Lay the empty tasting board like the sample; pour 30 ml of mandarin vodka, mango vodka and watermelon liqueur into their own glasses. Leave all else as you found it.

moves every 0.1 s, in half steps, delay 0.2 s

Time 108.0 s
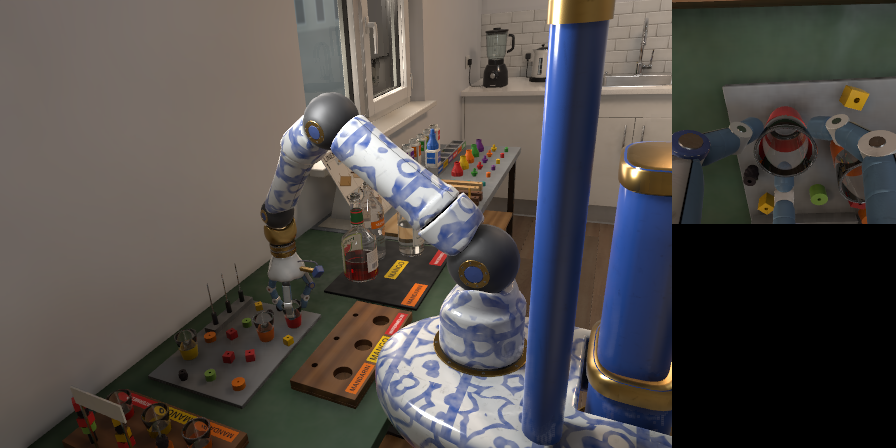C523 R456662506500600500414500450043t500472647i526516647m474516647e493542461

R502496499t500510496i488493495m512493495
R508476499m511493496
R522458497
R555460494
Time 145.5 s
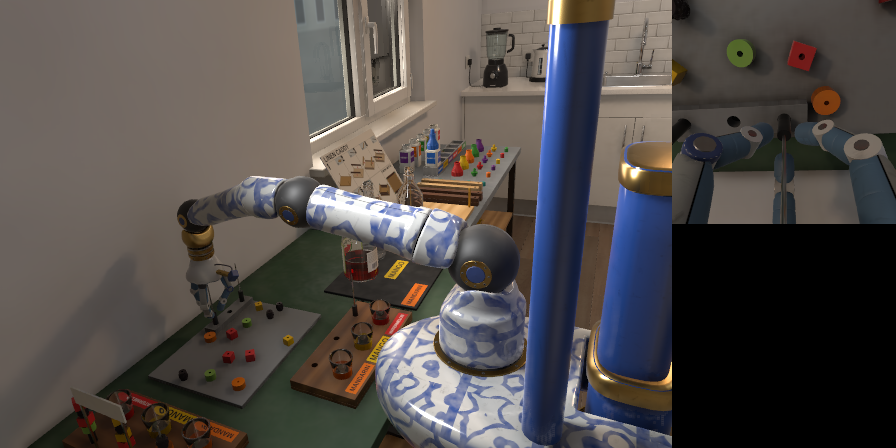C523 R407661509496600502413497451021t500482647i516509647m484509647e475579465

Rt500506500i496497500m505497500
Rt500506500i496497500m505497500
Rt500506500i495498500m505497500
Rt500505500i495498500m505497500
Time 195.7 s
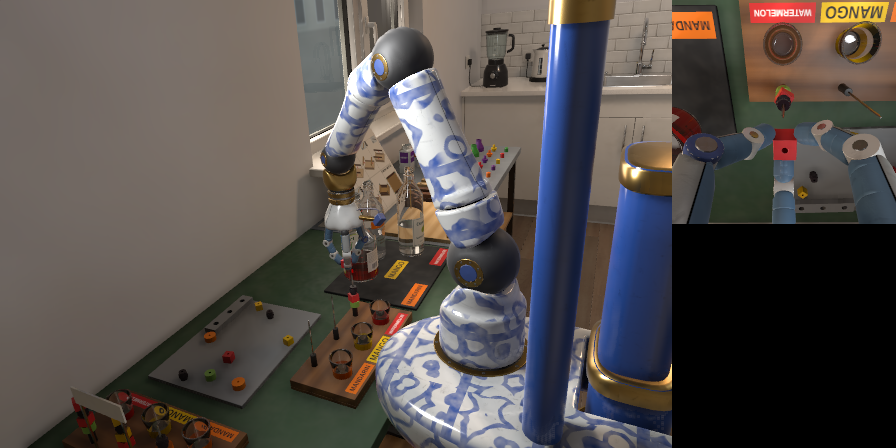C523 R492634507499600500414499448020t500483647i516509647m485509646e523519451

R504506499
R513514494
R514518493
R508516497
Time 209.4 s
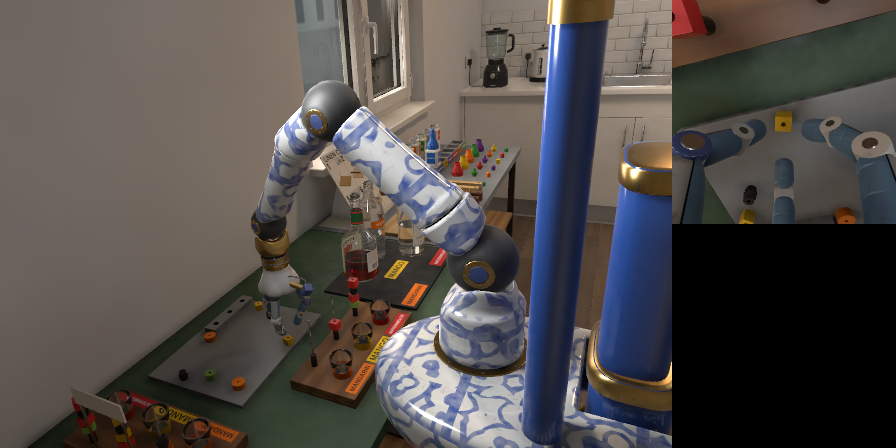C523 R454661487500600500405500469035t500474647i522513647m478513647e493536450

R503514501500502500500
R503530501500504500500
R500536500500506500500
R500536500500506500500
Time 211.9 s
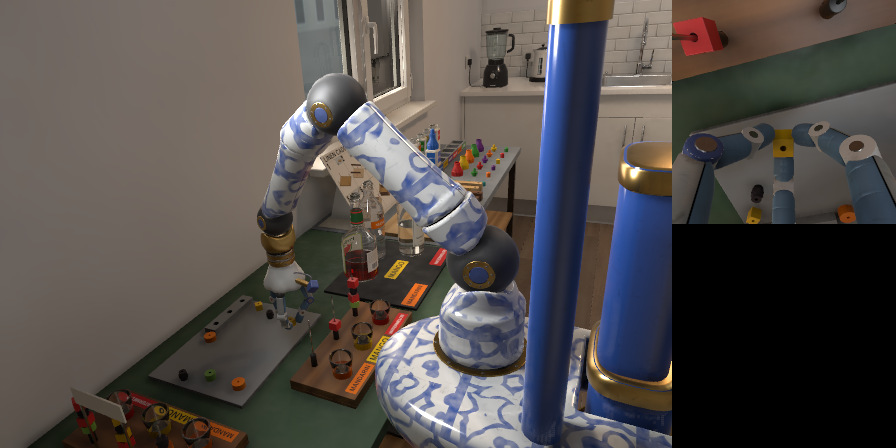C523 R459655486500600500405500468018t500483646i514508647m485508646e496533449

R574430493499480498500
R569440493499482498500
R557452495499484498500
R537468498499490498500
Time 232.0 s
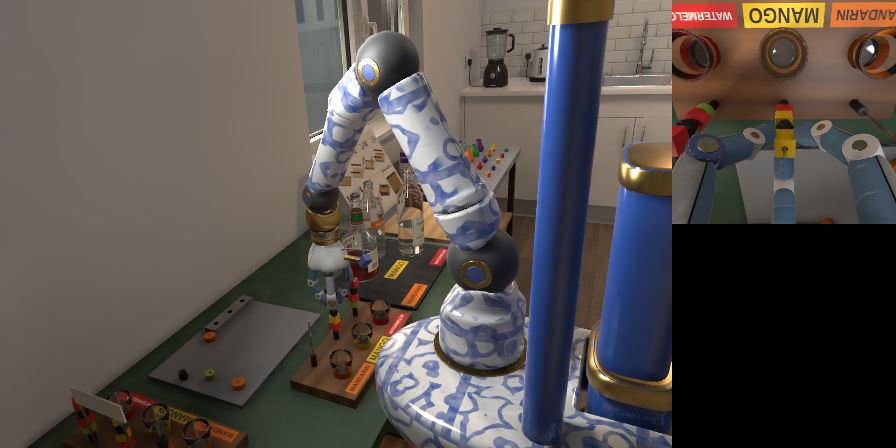C523 R483646484500600500414500448017t500484646i516509646m486508647e516520445

hold
Rt500502499i497498499m503499499
R498498501t500499500i499500500m501500500
Ri501500500m499500500
Rt500498500i502501500m498501500
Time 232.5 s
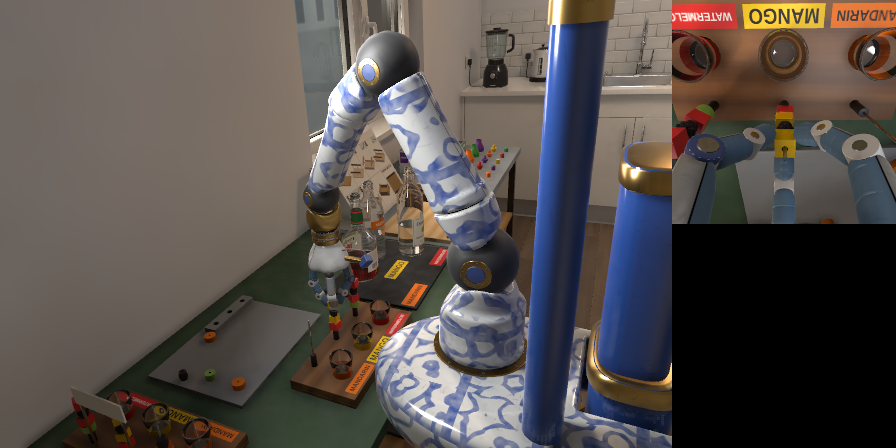C523 R483646484500600500414500448018t500483647i516509647m486508647e516520445

Rt500498500
Rt500497500i502502500m497502500
Rt500492500i507504500m492505500
Rt500491500i507504500m491505500
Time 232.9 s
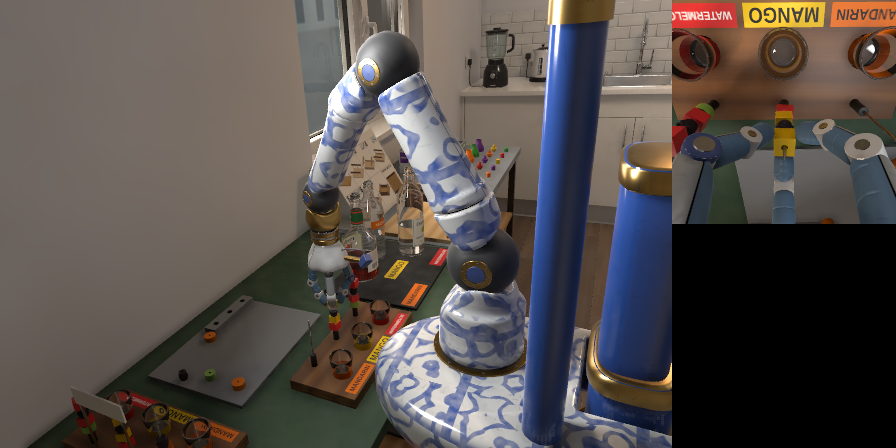C523 R483646484500600500414500448022t500481647i518510647m484509647e516520445

Ri505503500
hold
hold
hold
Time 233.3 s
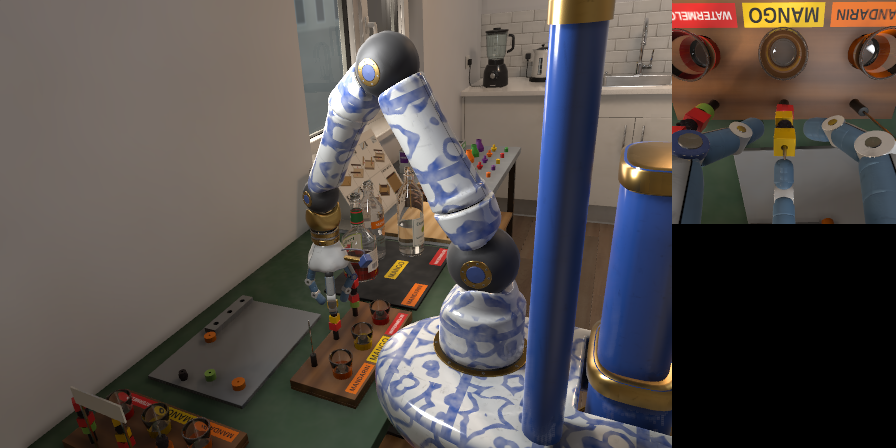C523 R483646484500600500414500448040t500472647i524514647m476514647e516520445

hold
R500496500
R500480500
R500454500
R481450488
R446468468
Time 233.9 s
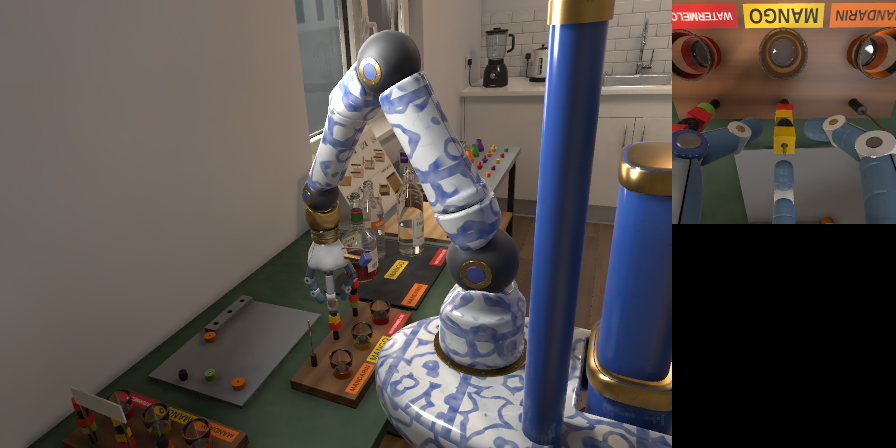C523 R483644484500600500414500448041t500471647i524514647m475514647e518519444

R418496454
R408520449
R408534449e432530488
R408538449
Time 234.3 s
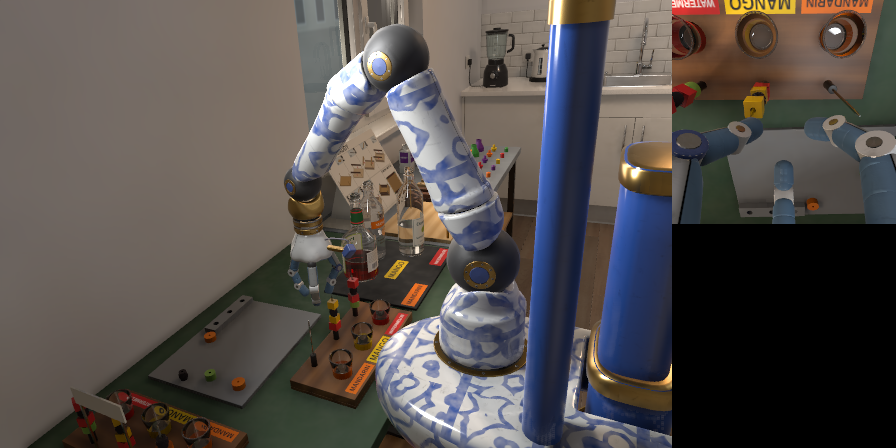C523 R473638478500600500414500448041t500471647i524514647m475514647e518518440

R410538449501502502500
R410540449
R410542449
R413544450
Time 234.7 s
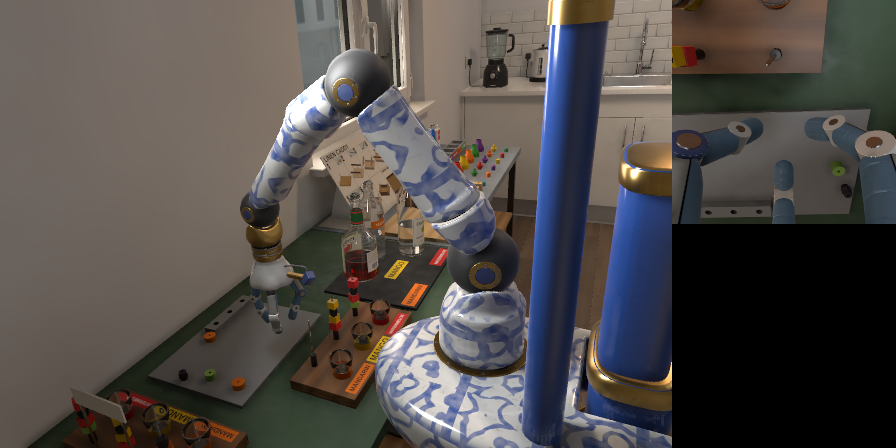C523 R453646466501600501414501449041t500471647i524514647m475514647e503525437

R426546458
R448548472
R469538485
R487518494
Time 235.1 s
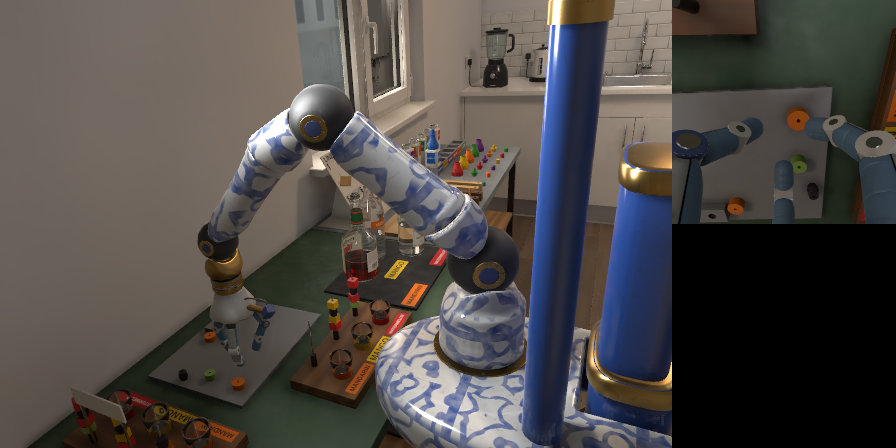C523 R434655455501600500414501449041t500471647i524514647m475514647e489536433

hold
hold
hold
R503516503
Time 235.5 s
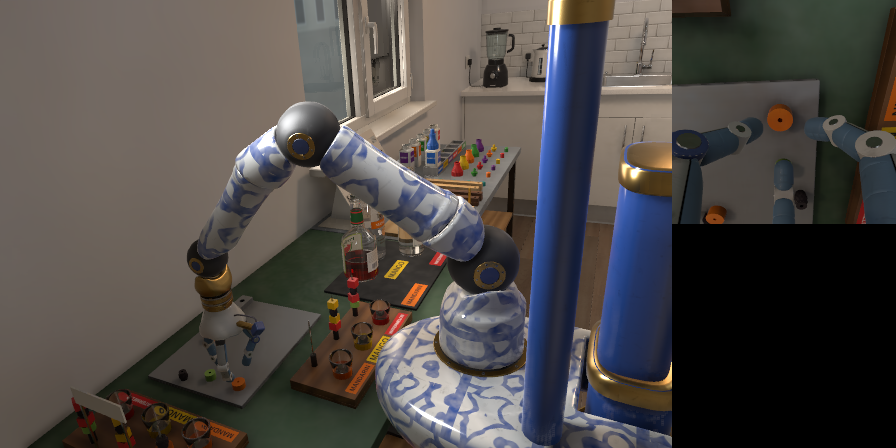C523 R430661453500600500414500449041t500471647i524514647m475514647e485540433

R506532504
R505540502
R504538501
R501528502
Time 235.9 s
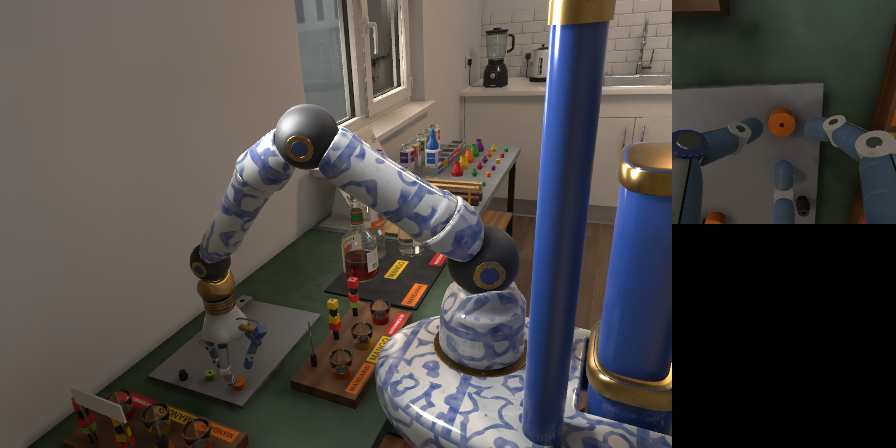C523 R431664453500600500414500449041t500471647i524514647m475514647e484542433

R501518502
R500508500
hold
R500500500
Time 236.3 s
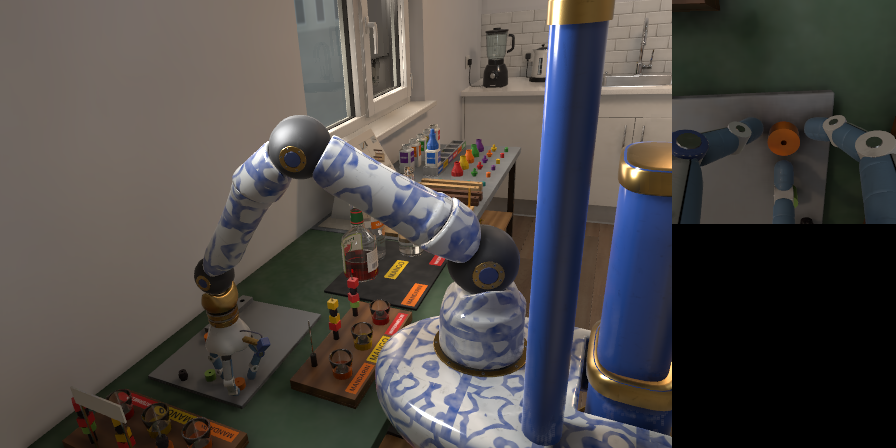C523 R431671453500600500414500449041t500471647i524514647m475514647e481546435

hold
Rt500503500i497498500m504498500
Rt500505500i495497500m506497500
Rt500505500
Rt500505500i495497500m506497500
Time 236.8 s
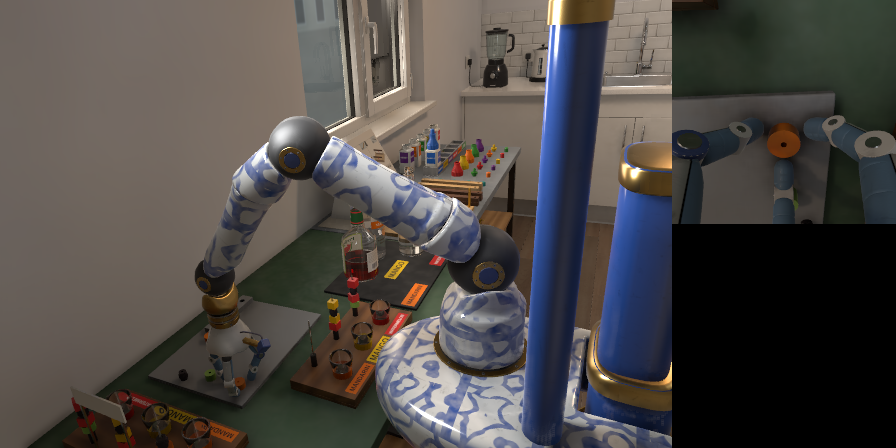C523 R431671453500600500414500449038t500473647i523513647m477513647e481546435

Rt500505500i495497500m506497500
Rt500505500i495497500m506497500
Rt500501500i499499500m502499499
Rt500504498i495497497m506496497
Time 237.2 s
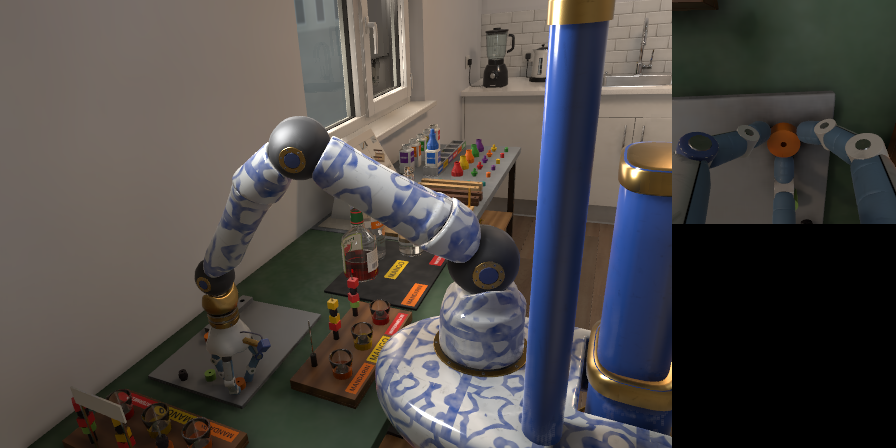C523 R431671453500600500414500449025t500479647i518510647m483510648e481546435

R500496500t500505497i493496496m507496496
R502476499
R506450500t500504498i494497497e521470488
R523430505i495497498e538452489
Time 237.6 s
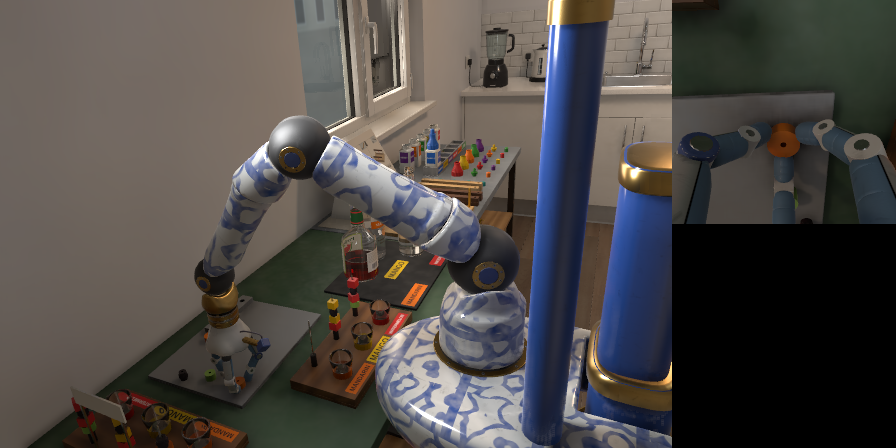C523 R431670453500600500414500449023t500480646i517510647m484509647e481546435

R542422511e553442494
R560428515
R572438517499500498500
R579444519
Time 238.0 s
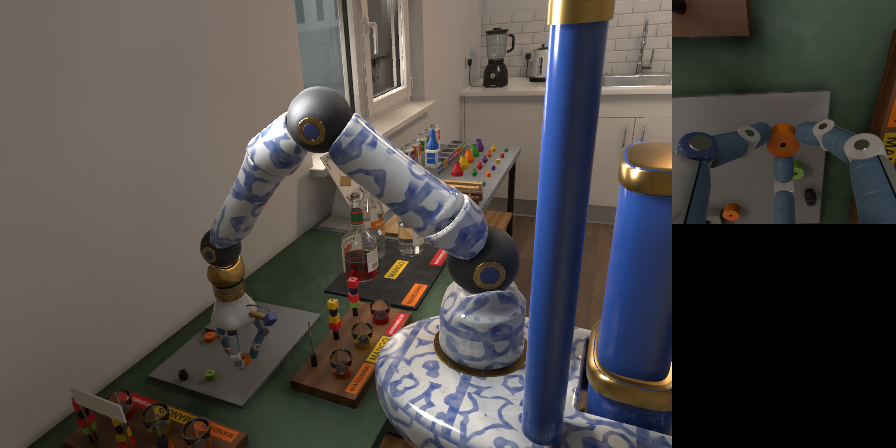C523 R438655455499600500414499449023t500480646i517510647m484509647e489536433

R583448520
R583450520
R581452519499498498500
R569460516
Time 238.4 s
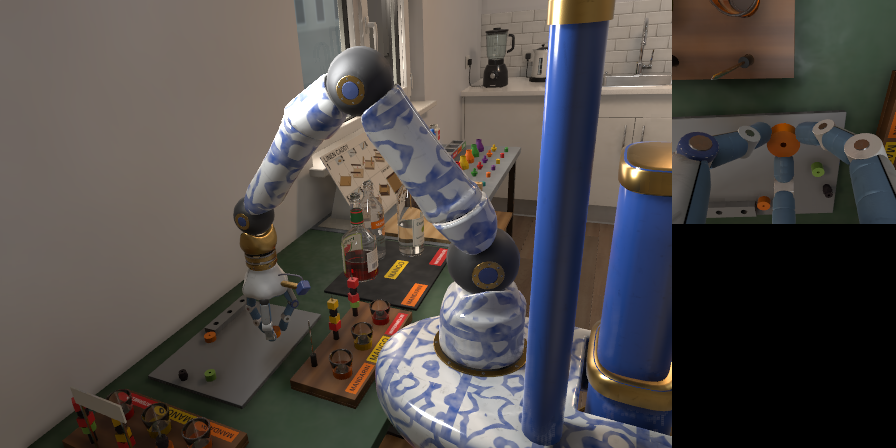C523 R455643459499600500414499449023t500480646i517510647m484509647e505523433

R553468513
R528484507
hold
R501500502
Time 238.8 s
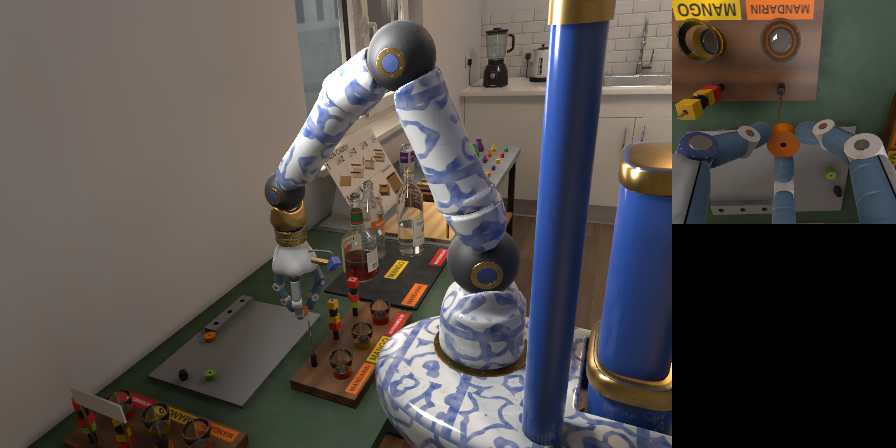C523 R469634463499600500414499448023t500480646i517510647m484509647e520516433

hold
hold
hold
R507508495
R514516491
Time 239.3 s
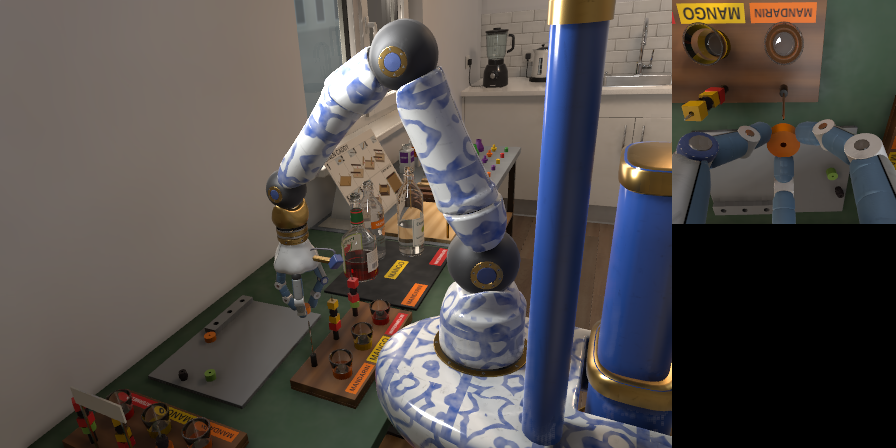C523 R469634463500600500414500448023t500480646i517510647m484509647e521516433

R509516495
R502514499
R500516500
R500518500
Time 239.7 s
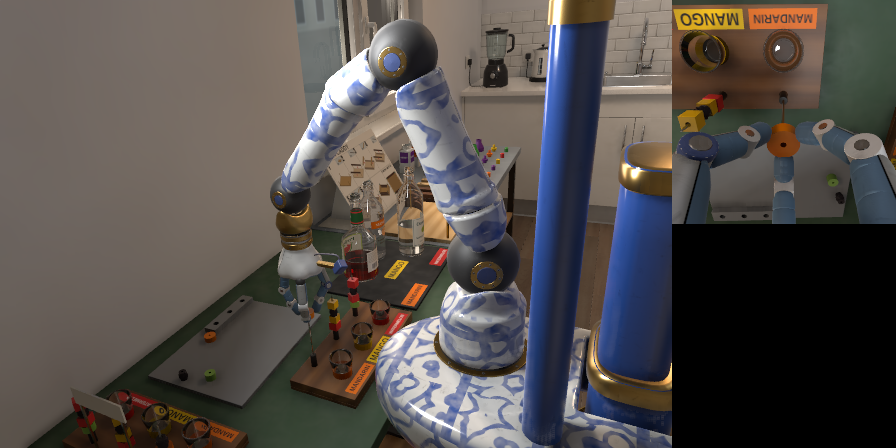C523 R471637462500600500414500448023t500480646i517510647m484509647e521516433

R500524500
R500534500
R500544500
R500550500
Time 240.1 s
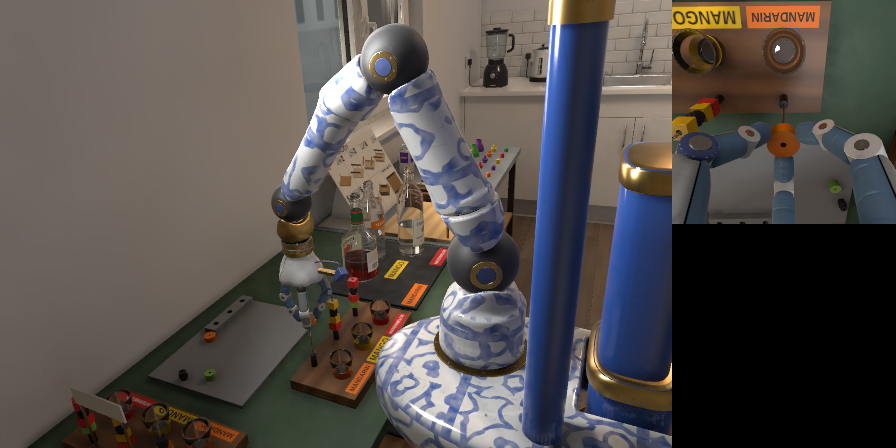C523 R471641462500600500414500448023t500480646i517510647m484509647e517518434

R500554500
R501552502
R501546502
R502536499
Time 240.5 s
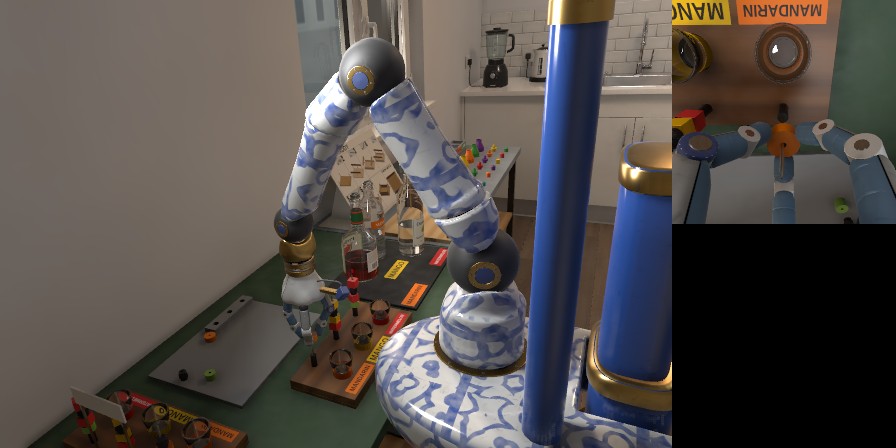C523 R471652462500600500414500448023t500480646i517510647m484509647e509522437

R502520499
hold
hold
hold
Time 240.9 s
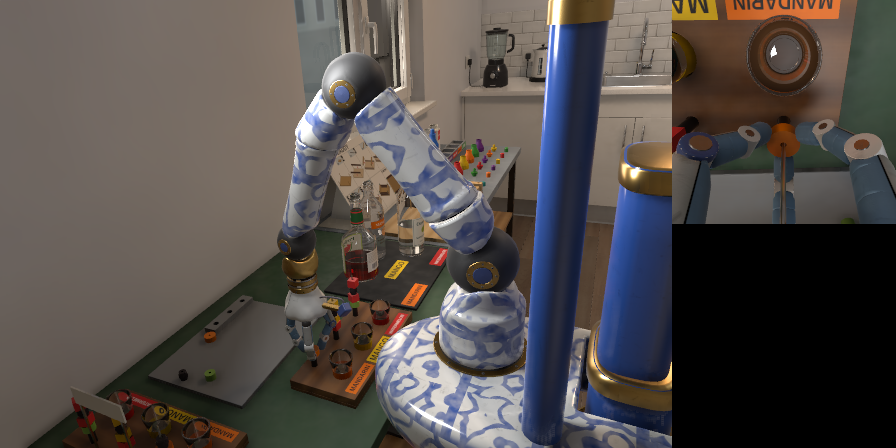C523 R471660462500600500414500448023t500480646i517510647m484509647e503526440

Rt500502500i497498499m503499499
Rt500499500i499500500m501500500
R500498500i501501500m499500500
Rt500499500i502501500m499501500
